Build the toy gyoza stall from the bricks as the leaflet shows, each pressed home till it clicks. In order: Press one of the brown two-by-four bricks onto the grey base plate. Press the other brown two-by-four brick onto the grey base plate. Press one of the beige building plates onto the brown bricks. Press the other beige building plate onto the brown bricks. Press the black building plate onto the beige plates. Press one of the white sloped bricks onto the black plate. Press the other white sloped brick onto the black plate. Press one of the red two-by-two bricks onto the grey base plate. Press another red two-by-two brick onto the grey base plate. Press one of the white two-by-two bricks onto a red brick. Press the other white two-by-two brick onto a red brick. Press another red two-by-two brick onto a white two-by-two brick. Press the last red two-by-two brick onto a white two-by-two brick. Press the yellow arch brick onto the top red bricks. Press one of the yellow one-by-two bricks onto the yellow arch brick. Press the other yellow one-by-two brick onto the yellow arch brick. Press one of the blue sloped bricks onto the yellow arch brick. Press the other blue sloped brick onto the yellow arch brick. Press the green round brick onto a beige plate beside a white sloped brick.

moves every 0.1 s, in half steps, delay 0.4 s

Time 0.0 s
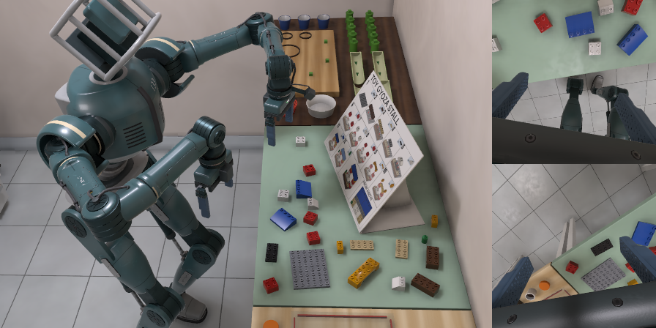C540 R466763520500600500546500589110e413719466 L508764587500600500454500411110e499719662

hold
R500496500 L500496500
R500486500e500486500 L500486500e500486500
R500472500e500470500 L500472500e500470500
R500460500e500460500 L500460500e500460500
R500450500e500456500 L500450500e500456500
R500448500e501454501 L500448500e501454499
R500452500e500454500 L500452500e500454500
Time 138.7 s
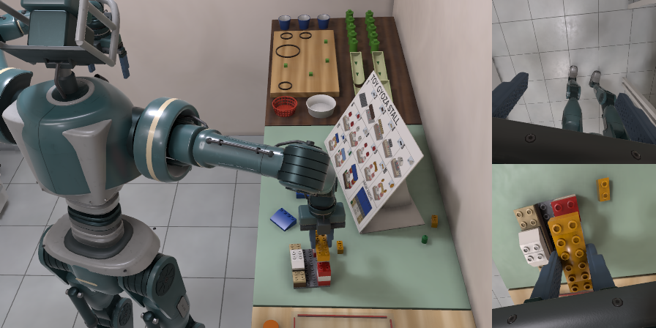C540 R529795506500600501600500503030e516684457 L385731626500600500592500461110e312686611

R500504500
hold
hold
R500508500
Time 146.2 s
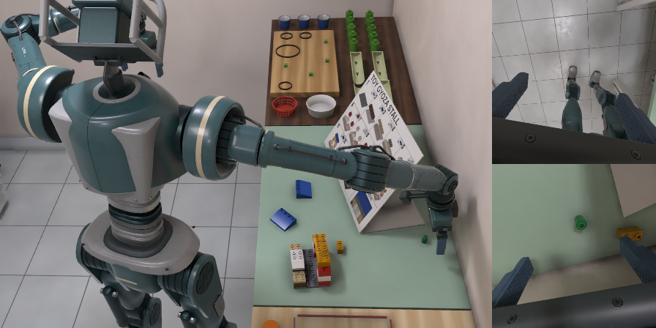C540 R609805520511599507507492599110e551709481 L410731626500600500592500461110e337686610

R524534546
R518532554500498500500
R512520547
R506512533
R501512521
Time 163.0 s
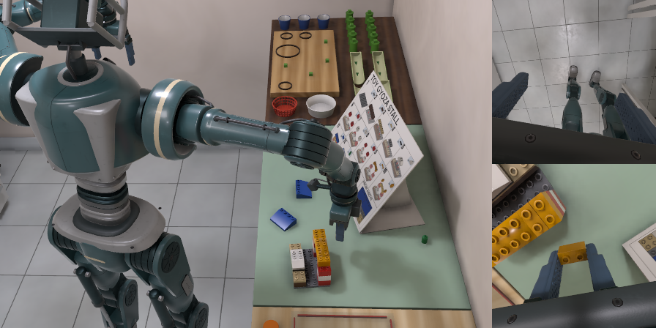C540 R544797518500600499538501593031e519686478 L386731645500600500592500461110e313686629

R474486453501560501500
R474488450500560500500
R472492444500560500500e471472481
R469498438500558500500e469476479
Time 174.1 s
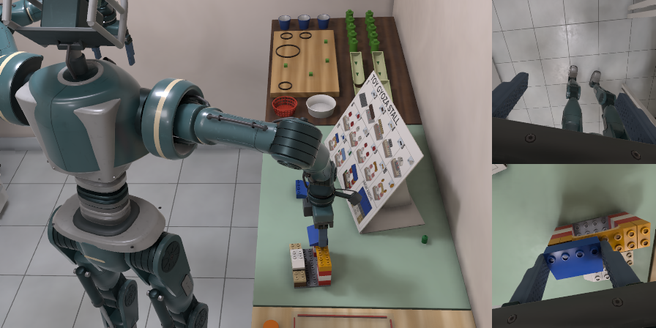C540 R530794514500600500503500400062e513680470 L387731645500600500592500461110e313686629

R500506500
R500514500
R500522500
R500528500
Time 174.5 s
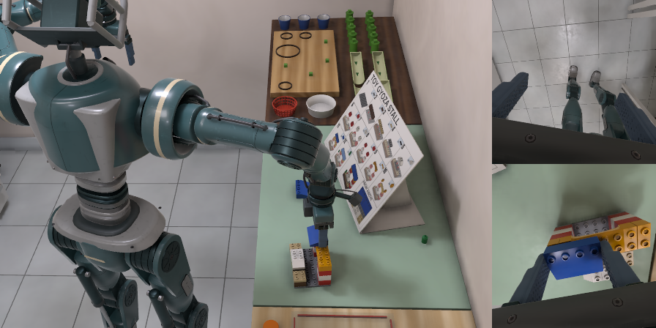C540 R530794514500600501503501400062e513680470 L386731645500600500592500461110e313686629

R500526500
R500524500500500500500
R500514500
R500506500
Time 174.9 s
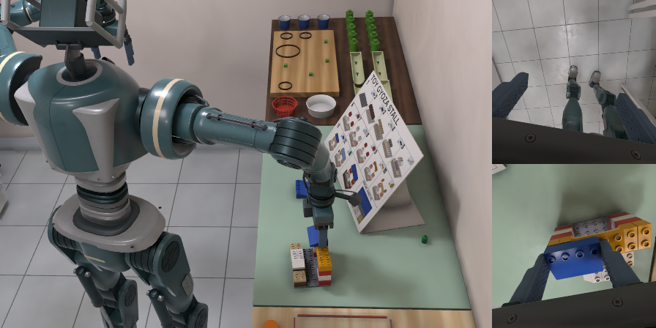C540 R530795514500600501503501400062e513680471 L386731645500600500592499461110e313686629

R500502500
R500498500
hold
hold
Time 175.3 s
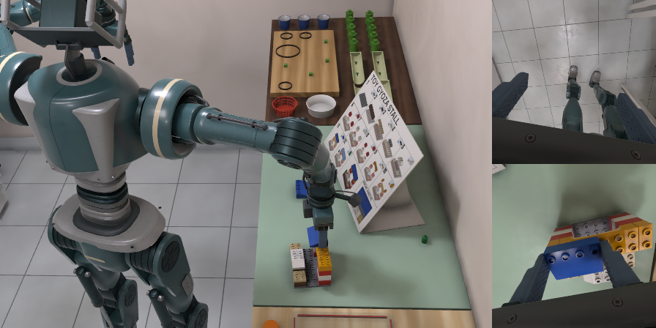C540 R530795514500600501503501400062e513680471 L386731645500600500592500461110e313686629

hold
R500498500500500500511
R500500500
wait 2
R500482500500498500500
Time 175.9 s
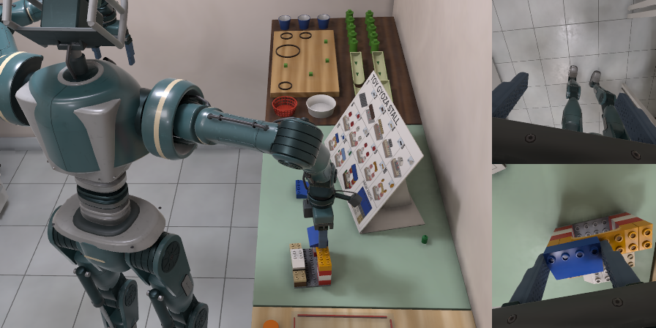C540 R530795514500600501503501400062e513680471 L387731645500600500592500461110e313686629

R499446501500494500500
R495426521499480501500e472476474
R491428558499458501500
R491458586500442500500
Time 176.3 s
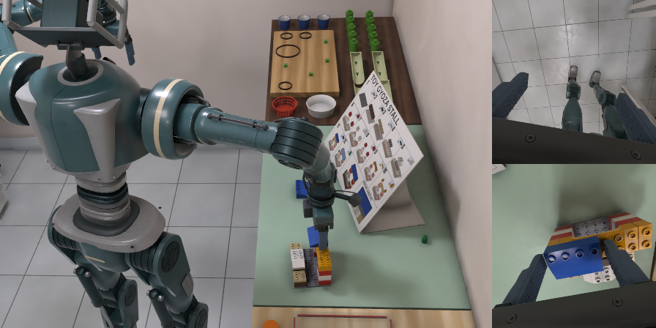C540 R530795514500600501503501400073e513680471 L387731645500600500592500461110e313686629

R490502597499436501500
R492532599499436501500
R492542593500436500500
R492542588500434500500
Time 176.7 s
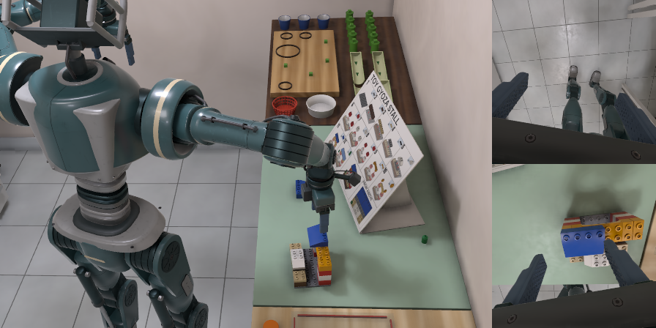C540 R529781520500600500520500402073e509676467 L386731645500600500592500461110e313686629

R492542588500434500500
R491544592501436501500
R490546597500436500500
R490546595500440500500
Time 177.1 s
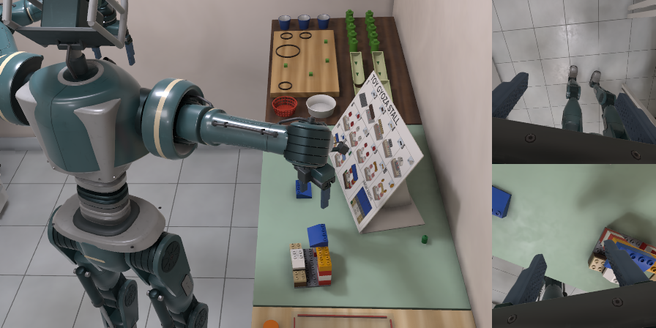C540 R527785541500600500564500423073e520687479 L387731645500600500592500461110e313686629

R491544592500448500500
R491538580500462500500
R493530562500476500500e498532559
R496518537501488499500
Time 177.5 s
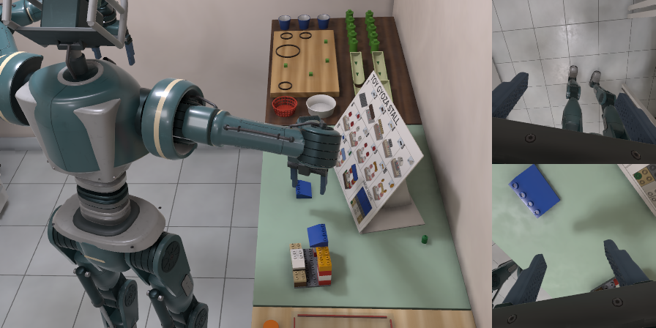C540 R525795561500600500593500464073e527703496 L387731645500600500592500461110e313686629

R500506514
hold
hold
R500500500
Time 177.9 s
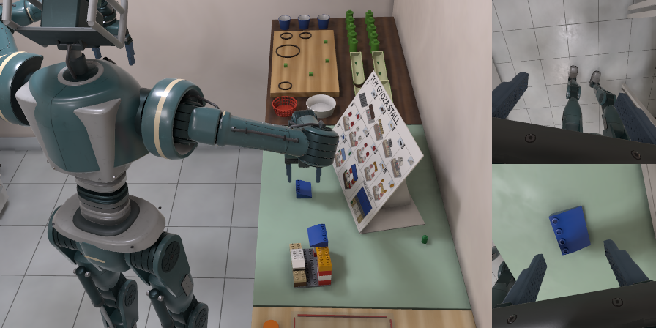C540 R524803579499600499600501494073e527715512 L387731645500600500592500461110e313686629

R500512500500500500490
R501530501
R501546501
R500554500501500501500
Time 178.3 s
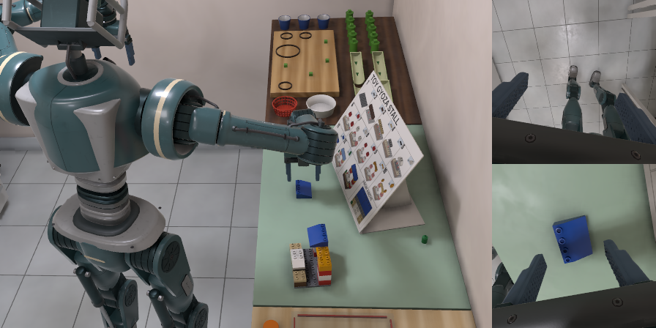C540 R524804581500600500600500496073e527715513 L387731645500600500592500461110e313686629

R499546499
R500528500
R500512500
hold
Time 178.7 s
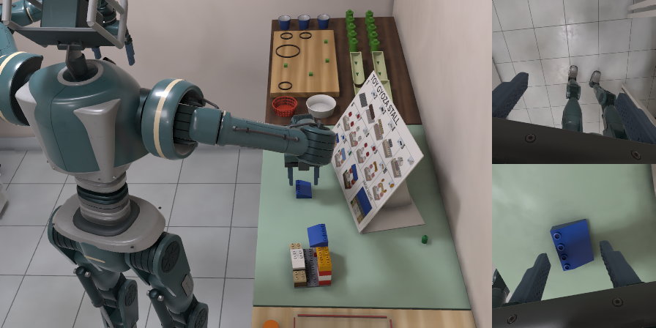C540 R524810581500600500600500496063e527718515 L387731645500600500592500461110e313686629

R500502500
hold
hold
R500502500500500500460
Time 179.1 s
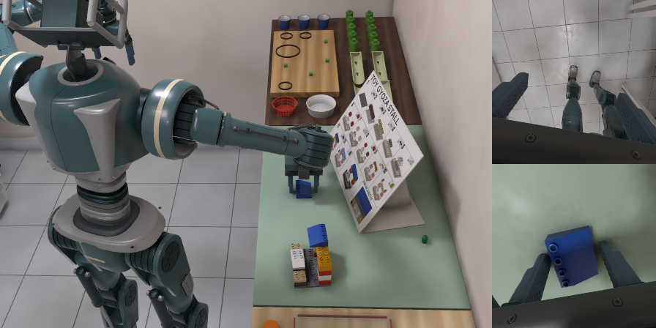C540 R524817581499600500600501496063e526721517 L386731645500600500592500461110e313686629

R500502500500500500460
R500502500500500500460
R500502500500500500460
R500502500500500500490
R500502500500500500490
R500484500499504499490
